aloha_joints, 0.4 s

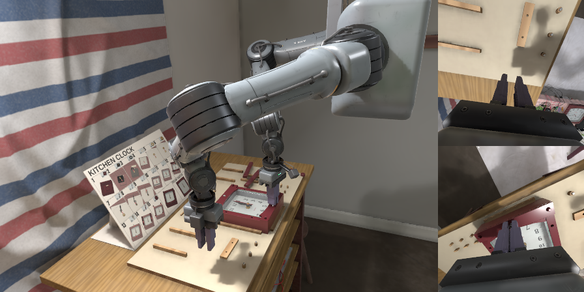R joints 85 -3 -129 107 -54 -15 -148, 272 3 89, 0 0 -100, 26 97 0, 6. L joints 80 60 -115 111 -60 -16 -132, 367 320 115, 0 0 -100, -100 1 0, 18. Torso joints 730. Base. Camera -9 960 697, 41 -83 -37, -90 -42 -6
[1.398, 1.039, -2.016, 1.943, -1.041, -0.287, -2.307, 0.19, 1.480, -0.051, -2.253, 1.871, -0.938, -0.270, -2.588, 0.07, 0.730, 0.000, 0.000, 0.000]

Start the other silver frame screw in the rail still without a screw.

[1.398, 1.040, -2.015, 1.943, -1.042, -0.287, -2.307, 0.19, 1.461, -0.055, -2.266, 1.849, -0.924, -0.278, -2.602, 0.00, 0.730, 0.000, 0.000, 0.000]
